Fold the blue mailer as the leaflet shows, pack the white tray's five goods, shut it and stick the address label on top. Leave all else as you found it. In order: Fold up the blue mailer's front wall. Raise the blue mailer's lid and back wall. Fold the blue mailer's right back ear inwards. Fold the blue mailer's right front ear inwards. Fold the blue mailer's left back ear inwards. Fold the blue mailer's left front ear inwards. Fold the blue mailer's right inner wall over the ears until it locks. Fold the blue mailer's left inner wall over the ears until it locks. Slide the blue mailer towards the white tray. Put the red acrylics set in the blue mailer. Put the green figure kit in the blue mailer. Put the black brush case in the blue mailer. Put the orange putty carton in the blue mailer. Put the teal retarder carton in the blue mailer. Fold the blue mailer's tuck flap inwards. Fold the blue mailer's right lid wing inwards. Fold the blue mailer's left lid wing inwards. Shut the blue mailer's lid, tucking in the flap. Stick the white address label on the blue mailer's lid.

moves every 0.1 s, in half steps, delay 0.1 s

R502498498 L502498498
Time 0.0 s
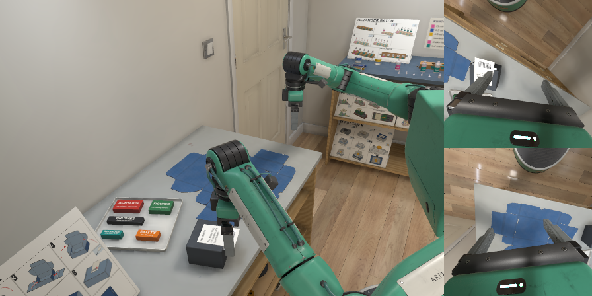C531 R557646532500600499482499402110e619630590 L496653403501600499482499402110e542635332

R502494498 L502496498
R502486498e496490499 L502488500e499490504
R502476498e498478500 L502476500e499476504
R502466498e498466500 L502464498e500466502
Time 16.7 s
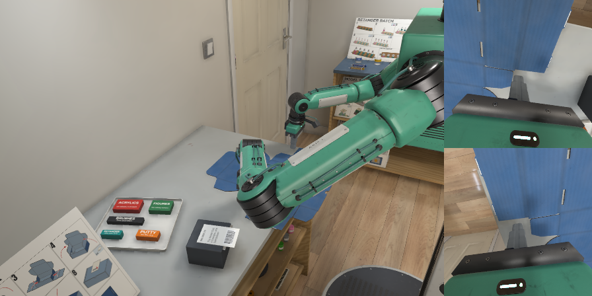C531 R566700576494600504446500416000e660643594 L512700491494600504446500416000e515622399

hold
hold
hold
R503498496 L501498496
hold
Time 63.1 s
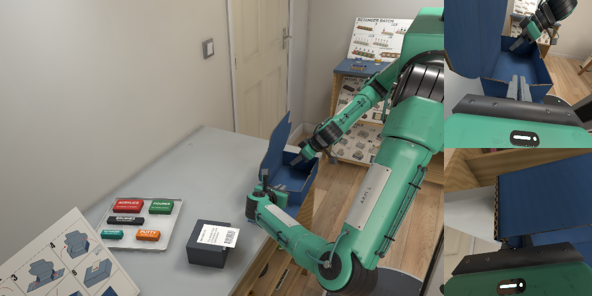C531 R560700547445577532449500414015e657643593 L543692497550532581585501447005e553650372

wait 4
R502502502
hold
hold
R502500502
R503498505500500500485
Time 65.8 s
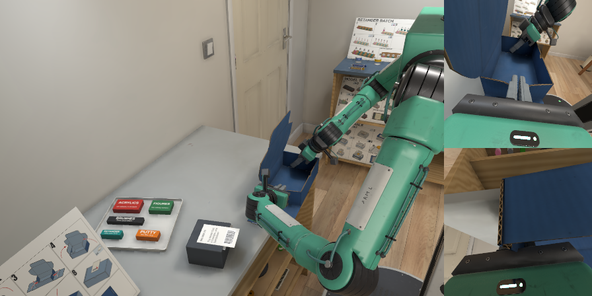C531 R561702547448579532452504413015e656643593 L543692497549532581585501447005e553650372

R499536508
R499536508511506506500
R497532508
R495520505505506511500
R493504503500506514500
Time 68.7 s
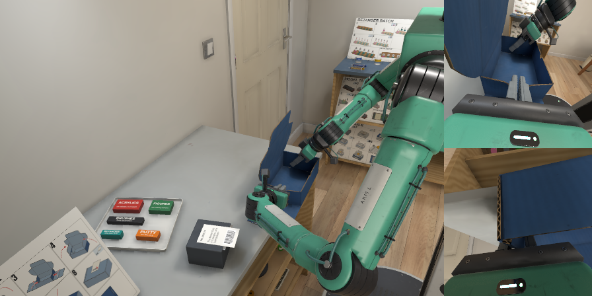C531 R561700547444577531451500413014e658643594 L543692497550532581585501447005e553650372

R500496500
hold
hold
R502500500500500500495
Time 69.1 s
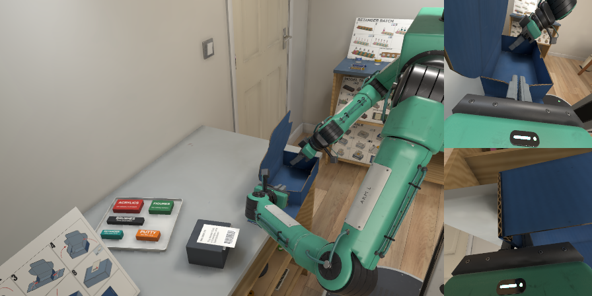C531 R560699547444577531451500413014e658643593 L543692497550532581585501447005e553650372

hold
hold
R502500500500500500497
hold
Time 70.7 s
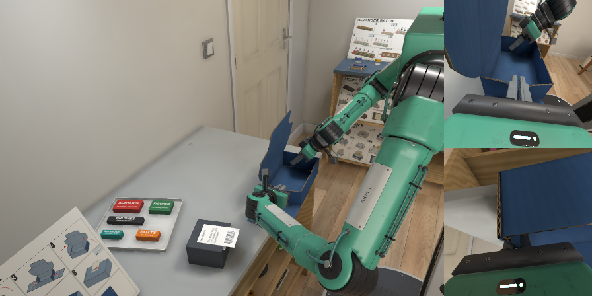C531 R561700547444577531451500413009e657642594 L543692497550532581585501447005e553650372

R502540500
R502540500
hold
hold
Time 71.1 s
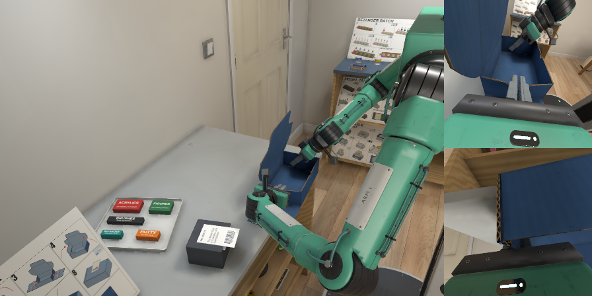C531 R561700547444577531451500413009e657643593 L543692497549532581585501447005e553650372

hold
R502536500502500502503
R500538500
R500536502
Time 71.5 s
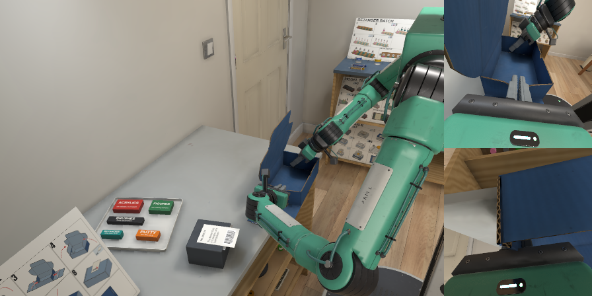C531 R561701547445578529451499413012e657643593 L543692497549532581585501447005e553650372

R499532504505500505500
hold
hold
hold
R499532508516502504500
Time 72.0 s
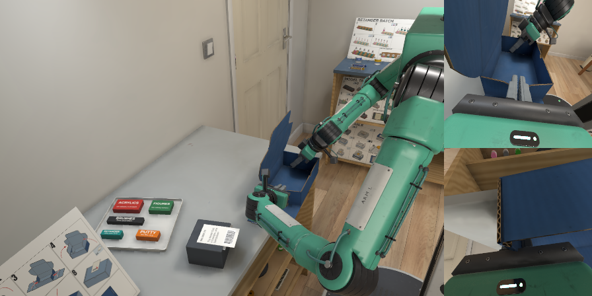C531 R561702547447580528452499412012e657642594 L543692497549532581585501447005e553650372

R501532510522502501500
R501534508
R499538508
hold
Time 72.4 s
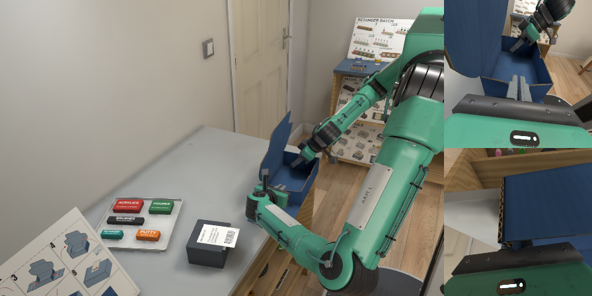C531 R561702547448580531453504412013e656643593 L543692497549532581585501447005e553650372

hold
hold
R501526508
R501514508
R499502508e497506493
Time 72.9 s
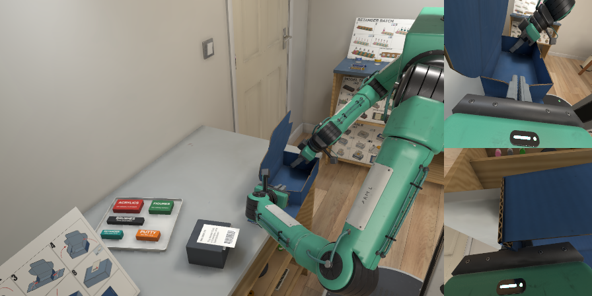C531 R561702547448580531453504412013e656643593 L543692497549532581585501447005e553650372

R499494508
R499494508
hold
hold
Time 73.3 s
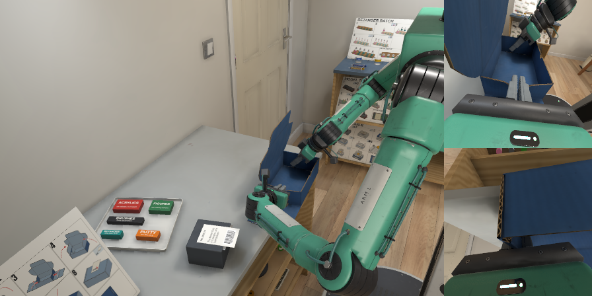C531 R561700547447578534452506412013e655643593 L543692497550532581585501447005e553650372

R501502504506502503500
hold
hold
R501514504
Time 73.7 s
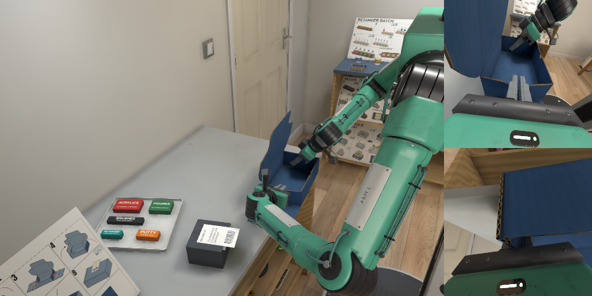C531 R561700547447577535452506413013e655643593 L543692497550532581585501447005e553650372

R501526504
R501538504
R503544505
R503544507
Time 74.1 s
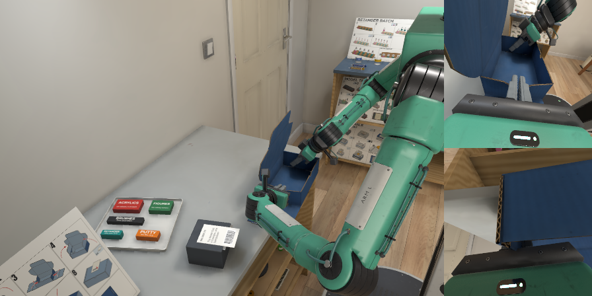C531 R561701547447578534452505412012e655643592 L543692497549533581585501447005e553650372

hold
hold
hold
R497522506506502511497
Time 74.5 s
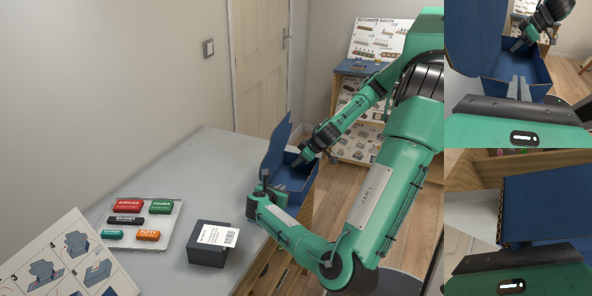C531 R561702547449580532452505412013e655643593 L543692497549532581585501447005e553650372

R497506506504502513500
R495496505502502514500e510500501
R495488503502502514500
R495490503
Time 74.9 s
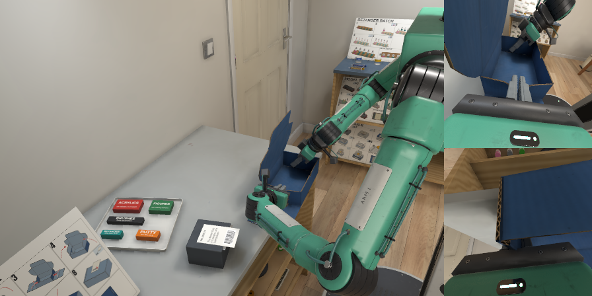C531 R561701547448579531451502413011e656643593 L543692497550532581585501447005e553650372

hold
R500498502
hold
L505516497496500501500
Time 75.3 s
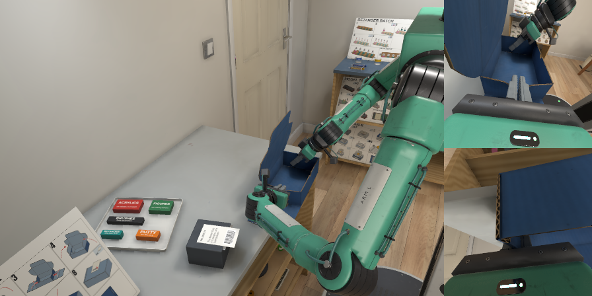C531 R561700547445577532451501413010e657643593 L543692497550532581585501447005e553650372

hold
hold
R502504500502500500503
R502508500
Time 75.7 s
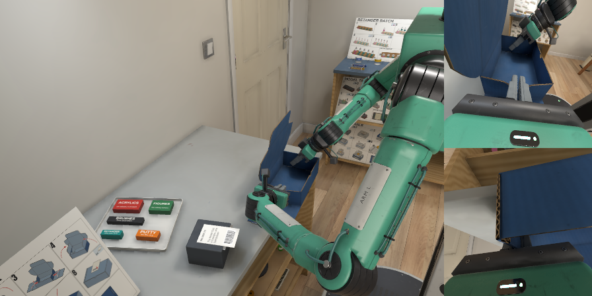C531 R561700547445577532451501413010e657643593 L543692497550533580585501447005e553650372

R502512500
R502516500
R502522502502500500500
R502528502504500501500
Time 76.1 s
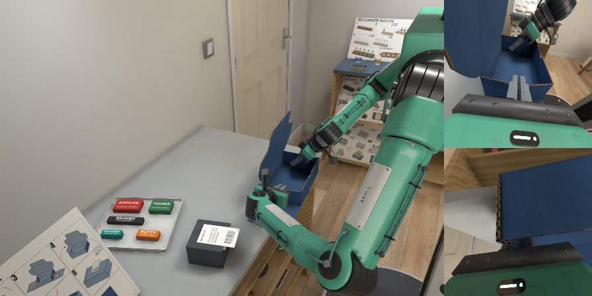C531 R561701547445577532451501413013e657643593 L543692497549533580585501447005e553650372

R502534502
R501538504
R501538504
hold
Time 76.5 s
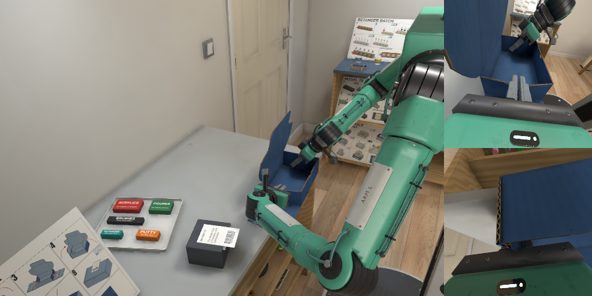C531 R561702547447579531452501413013e656643593 L543692497549533581585501447005e553650372

hold
hold
R499526506
R497520506
